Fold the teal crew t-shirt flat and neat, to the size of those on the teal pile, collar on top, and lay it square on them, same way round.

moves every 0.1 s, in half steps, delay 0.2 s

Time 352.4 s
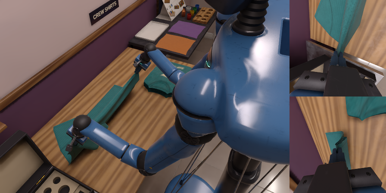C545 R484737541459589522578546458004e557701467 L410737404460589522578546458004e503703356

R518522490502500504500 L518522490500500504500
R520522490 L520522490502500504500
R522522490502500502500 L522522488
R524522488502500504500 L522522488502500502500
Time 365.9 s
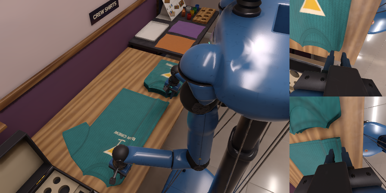C545 R537767512485599508586517453024e602709450 L464767375485599508587517453023e553710364

R478494512500500498500 L478494512500500498500
R470492516498500498500 L470494516498500498500
R464492518498500498500 L466494518498500498500
R462492518498500496500 L464490520498500496500
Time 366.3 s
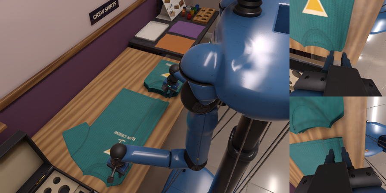C545 R534766513486599508587516453024e600710452 L461766377486599508587516453033e550710365

R460490520 L462490520
R458488522498498498500 L458488522500500498500
R454488524498498496500 L456488524498498496500
R450488526 L454488526
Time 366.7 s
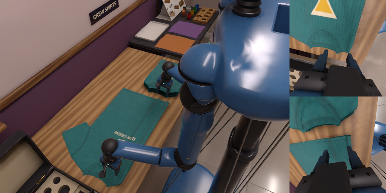C545 R525764518488599506587514453058e593711460 L453764381488599507587514453058e540711365

R448488526498500498500 L450488526498500496500
R448488526498500496500 L448486526
R446486528498500496500 L448486528500500496500
R446486528498500496500 L448486528498500496500
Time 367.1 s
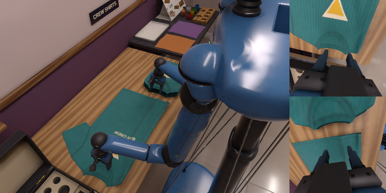C545 R514762524490599505588511453058e582710468 L442762387491599505588510453058e527710368

R446486528 L448486530498500498500
R446486528498498496500 L448486530498500498500
R446486528 L448486528498498496500
R446486528498500498500 L448486526498498496500
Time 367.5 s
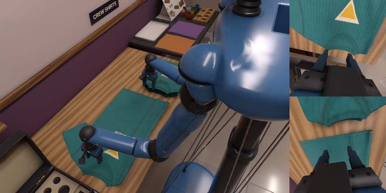C545 R502759530493600504588508453058e570707478 L430759394493600504588508453058e513706372

R448486528498500496500 L450486526498500496500
R452486526 L452486526
R454488524500500498500 L454488524500500498500
R456488522498500498500 L458488522498500498500
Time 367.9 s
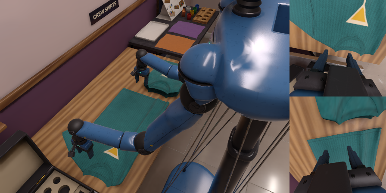C545 R490756536497600502588504453058e557700486 L419756400497600502589504454058e499700377

R458488520498498498500 L462488522498500498500
R462490518500498498500 L466490520500500498500
R466490518500500498500 L468490518500500498500
R472490516 L470490514
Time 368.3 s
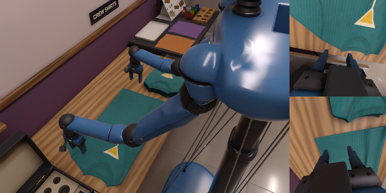C545 R480754541499600501589502454058e547692493 L410754405499600501589501454058e488692381

R476492512498500498500 L476492512500498500500
R486496506 L488496508
L496498502500500500500
hold
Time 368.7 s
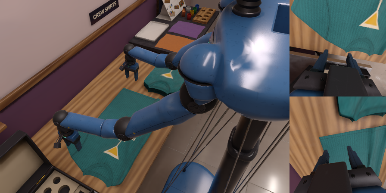C545 R474752544501600500589499454058e539684498 L404752408500600500589500454058e480684384

hold
hold
hold
R500502500 L500502500
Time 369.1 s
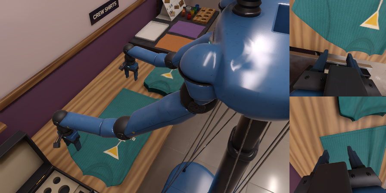C545 R474752544500600500589499454058e538683499 L403752408500600500589500454058e479683384

R500512500e502516498 L500512500e498512500
R500528500e502534498 L500526500e498528500
R502542500e502542498 L502540500e500540500
R500548500e500540500 L500550500e498538502
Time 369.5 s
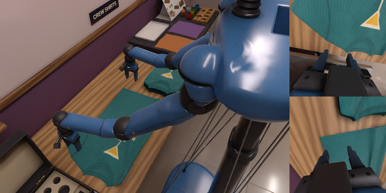C545 R474755544500600500589500454058e538685499 L403755408500600500589500454058e479684384

R500548500e500540500 L500550500e498538502
R500544500e500542500 L500544500e498538500
R500540500e500542500 L500538500e500540500
R500536500e502542500 L500536500e500540500
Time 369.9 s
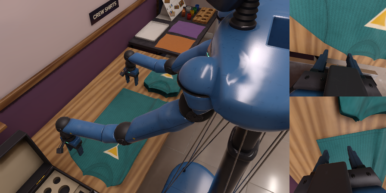C545 R474765544500600500589499454058e538693499 L403765408500600500589500454058e479693385

R500538500e502542500 L502538500e500540500
R500538500e502542500 L502538500e500540500
R500538500e502542500 L500538500e500540500
R500538500e502542500 L500538500e498540500
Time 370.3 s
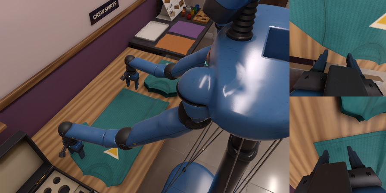C545 R474774544500600500589500454058e538703499 L404774408500600500589500454058e479702385

R500532500e502542498 L500532498e500540500
R500520500e502534498 L500520498e502532500
hold
hold
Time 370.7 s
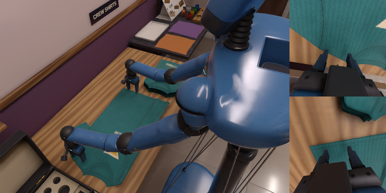C545 R474782544500600500589500454058e538712499 L403782408500600500589500454058e479711384

hold
L502500500
hold
R500504500 L500504500
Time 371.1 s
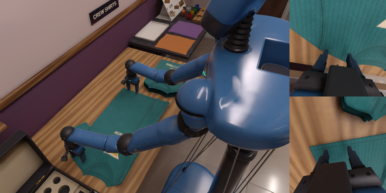C545 R474782544500600500589500454058e539714499 L403782408500600500589500454058e479713384

R502512500 L502512500
R502518500 L502518500
R500520500 L500522500
R500518500 L500520500
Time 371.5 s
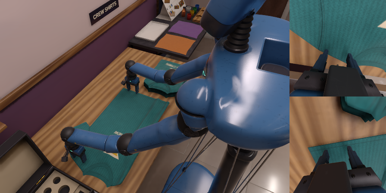C545 R474784544501600500589499454058e538713499 L404784408500600500589500454058e479713384

R500516500 L500516500
R500512500 L500512500
R500508500 L500508500
R500506500 L500506500
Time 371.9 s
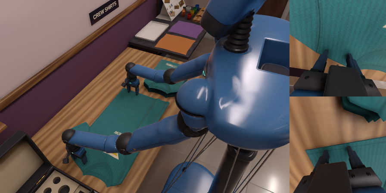C545 R474788544501600500589499454058e538712499 L404788408500600500589500454058e478712385

R500506500 L500504500500500500497
L500504500500500500509
R500504500
hold
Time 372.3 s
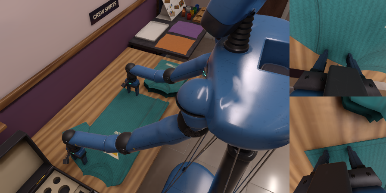C545 R474789544500600500589500454058e537712500 L404789408500600500589500454058e478711385

L500504500500500500490
hold
hold
hold
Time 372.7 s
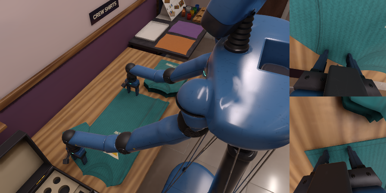C545 R474789544500600500589500454058e537712500 L403789408500600500589500454057e477711385

L500504500500500500510
hold
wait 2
R506504496500500500490 L506504496500500500490
R510504494500500500490 L512504494
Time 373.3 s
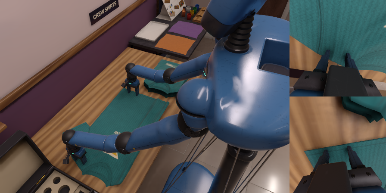C545 R474789544500600500589500454058e537712500 L403789408500600500589500454054e477711385

R510504496500500500490
hold
hold
R500504500500500500497
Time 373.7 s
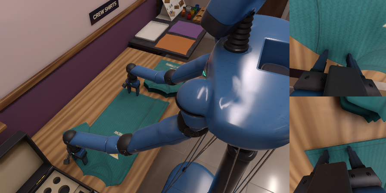C545 R475789544500600500589500454058e539714499 L404789408500600500589501454055e479713384

hold
hold
hold
R506504496500500500490 L506504496500500500490
R510504494500500500490 L512504494
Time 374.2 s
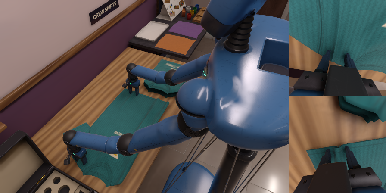C545 R475789544500600500589500454046e539714498 L405789407500600500589500454044e479713384

R508504496500500500497
hold
hold
R502504498500500498496 L502504500498500498497
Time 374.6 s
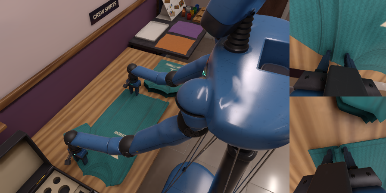C545 R476789543500600500589501454036e541716497 L406789407499600500589501454038e481715384

hold
L500504500500500500500
hold
hold
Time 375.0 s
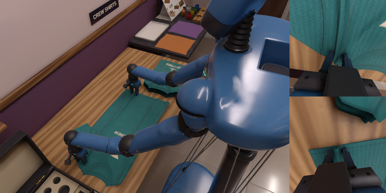C545 R477789543500600501589500454032e540716497 L406789407500600500589500454032e481715384

R506504496498500500490 L506504496500500500490
R510504494 L510504494
R510504496 L510504496
hold
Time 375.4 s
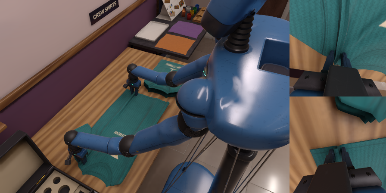C545 R477789543500600500589500454022e541716497 L406789407500600500589500454022e482716384

hold
hold
hold
R508504496500500500490 L508504496500500498490
R514504492500500500490 L514504492500500498490
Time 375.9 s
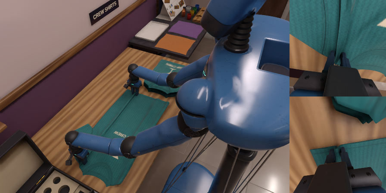C545 R478789542500600500589500454022e542717496 L407789406500600500589500454022e483717383

R514504494500500498490 L512504492500500500490
hold
L502504500500500500493
R500504500500500500494 L502504500498500498494
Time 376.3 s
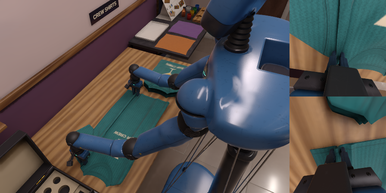C545 R480789542500600500589500454017e544719495 L409789405500600500589501454012e485719382

R500504500500500500494 L502504500498500498494
L502504500500500500500
hold
hold
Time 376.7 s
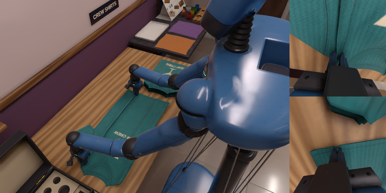C545 R480789541500600500589500454005e544720495 L409789405500600500589500454012e485719382

hold
hold
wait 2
R502496498 L502496498
R504488498 L504488496
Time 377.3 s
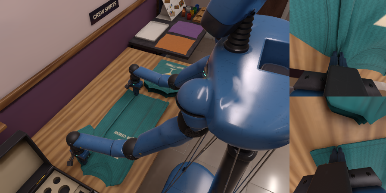C545 R480789541500600500589500454005e544719495 L409789405500600500589500454007e485719382

R506482498 L506482496
R508478498 L508478496
R510478496 L508478494
R512478496 L508478494
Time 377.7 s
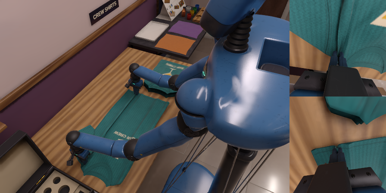C545 R481786541500600500589500454005e545721494 L410786404500600500589500454007e486720382

R512480496500500502500 L510480494
R512480494 L512482494502500502500
R516480492502500502500 L516480492502500504500
R518480490502500502500 L520480490
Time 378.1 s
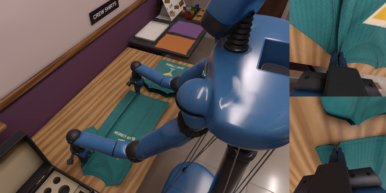C545 R483782540499600500589501454005e548723493 L412782403499600500589501454007e489722381

R522480490502500502500 L520478488502500502500
R522480490502500504500 L522480488502500504500
R524482488 L524482488
R526482486500500502500 L526482486500500502500
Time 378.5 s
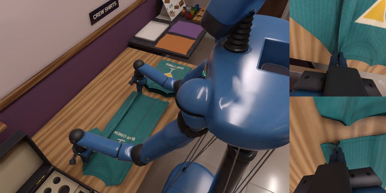C545 R487777538497600502589504454005e552727490 L416777401497600502589504454007e494726379

R528482486502500504500 L526482486502500504500
R528484486 L526484486
R528486486502500502500 L528486486502500502500
R526486486502500504500 L528488486502500504500
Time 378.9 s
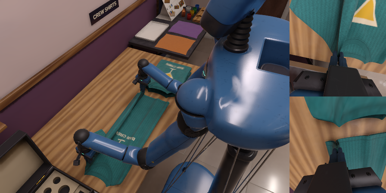C545 R493773535494600503589507454005e558731486 L422773398494600503589507454007e500730376

R526488486502500504500 L526488486502500504500
R526490488502500504500 L526488486502500504500
R526490488502500504500 L526490486502500506500
R526490486502500506500 L526492488502500506500
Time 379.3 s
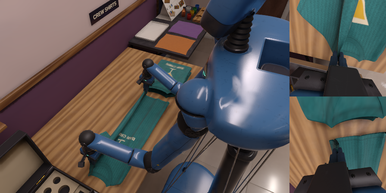C545 R499770532491599505588510454005e564734482 L428770395491599505588510454007e507733374

R526492486502500506500 L524492488504500504500
R524492488502500504500 L524490488504500504500
R524492488504500504500 L524492488502500506500
R524494488504500506500 L522494488502500506500
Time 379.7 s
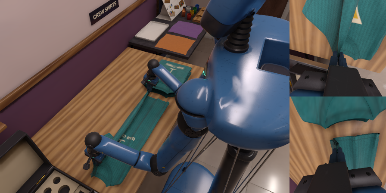C545 R505768529487599507588515454005e570737478 L434768392487599507588515455007e514736372

R522494490502500506500 L522494488502500504500
R522494490502500504500 L522494488502500504500
R522494488502500504500 L522494488502500504500
R520494490502500504500 L520496490502500504500
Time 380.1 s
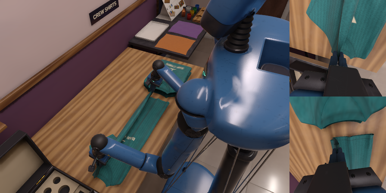C545 R510767527483598509587520455005e576738474 L439767390483598509587519455007e521738370

R518496490502500504500 L518496490502500504500
R516498492502500504500 L518496492502500504500
R516500492 L516498492502500504500
R516498492502500502500 L514500492
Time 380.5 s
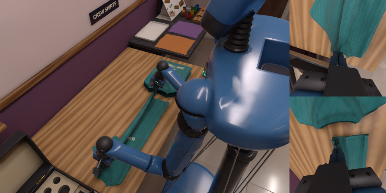C545 R514766524480597511586523455005e581740470 L443766387480597510587523455007e527739368

R514498494502500502500 L514500492502500502500
R512498496502500502500 L512498494502500504500
R508500496500500502500 L506498496500500502500
hold
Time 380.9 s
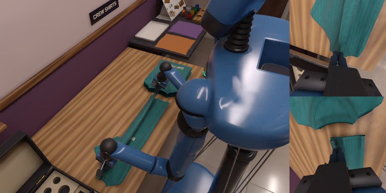C545 R517766523478597512586525456005e584740467 L446766386478597512586525456007e531740367

hold
hold
hold
hold
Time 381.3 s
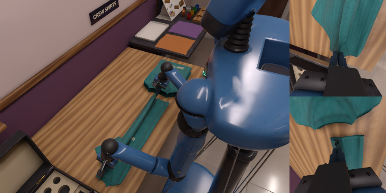C545 R518766522477597512586526456005e586740466 L447766385477597512586526456007e533740367

hold
R500494500 L502494500
R500482500e500482500 L500482500e502482500
R500466500e502464498 L500466500e502464500
R500454500e500456500 L500454500e500456500
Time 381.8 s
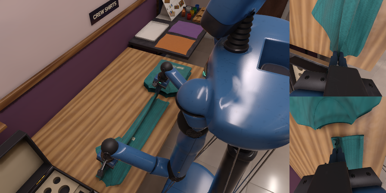C545 R518765522477597512586526456005e585740466 L447765385477597512586526456007e532740367

R502446500e496458502 L502446500e496458500
R500450500e498460502 L500450500e498460500
R500458500e500460500 L500458500e500460500
R500460500e500460500 L500460498e500460500
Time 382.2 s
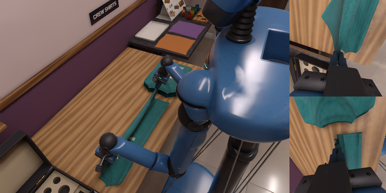C545 R518754522477597512586526456005e585732467 L447754385477597512586526456007e532732367

R500462500e502460498 L500460498e502460500
R500462500e502460498 L500460500e502460500
R502464500e502460498 L500464500e502460500
R502472500e504462496 L500474500e506462498
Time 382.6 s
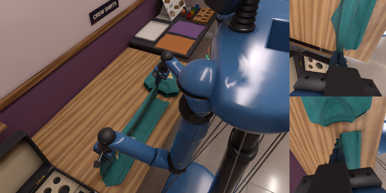C545 R517745522477597512586526456005e585723467 L447745385477597512586526456007e532723367

hold
hold
hold
L500496500
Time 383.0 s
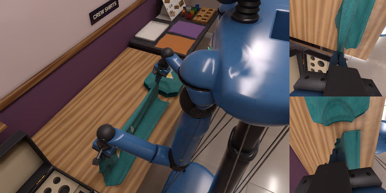C545 R518741522477597512586526456005e586715466 L447741385477597512586526456007e533715367

hold
hold
hold
hold
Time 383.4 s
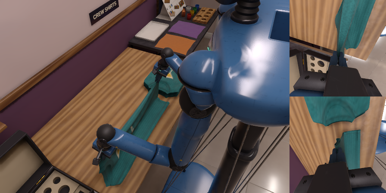C545 R518741522477597512586526456005e586716466 L447741385477597512586526456007e533715367

hold
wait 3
R504494498 L504494498
R508490496 L508490496
R512488494 L512488494
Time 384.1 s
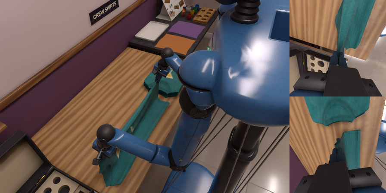C545 R518741522477597512586526456005e586716466 L447741385477597512586526456007e533715367

R514488492 L514486492
R516486492 L516486490
R518484492 L516484490
R518482492 L516484492
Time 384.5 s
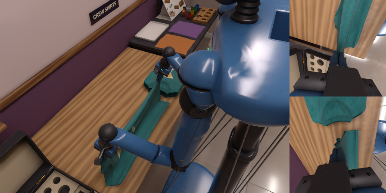C545 R520738521477597512586526456005e587716465 L450738384477597512586526456007e534716366

R518484492 L518484492
R518484492 L518482490
R518484492 L516482490
R516486490 L516484492
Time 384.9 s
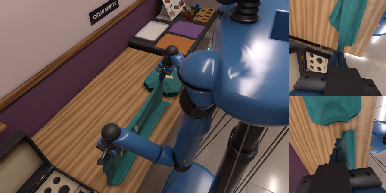C545 R524735519477597512586526455005e588716464 L453735382477597512586526456007e536716366

R514486492 L514486494
R512488494 L512490494
R510490496 L510492494
hold
